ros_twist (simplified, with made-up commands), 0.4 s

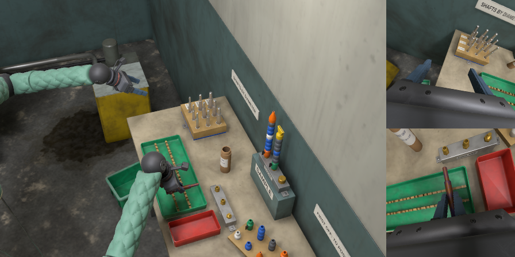R 797 180 103, 40 18 -90, 29 -95 -6, 15. L 616 678 188, 73 30 -61, 41 -91 4, 90. Base. Camera 861 -854 1459, -1 71 -71, 100 -1 -2

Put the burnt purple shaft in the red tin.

right_twist: {linear: {x: 0.085, y: -0.247, z: -0.041}, angular: {x: -0.11, y: -0.04, z: 0.01}}
right_gripper: {position: 0.000}
left_twist: {linear: {x: 0.000, y: 0.000, z: 0.000}, angular: {x: 0.00, y: 0.00, z: 0.00}}
left_gripper: {position: 0.090}
cmd_vel: {linear: {x: 0.000, y: 0.000}, angular: {z: 0.000}}
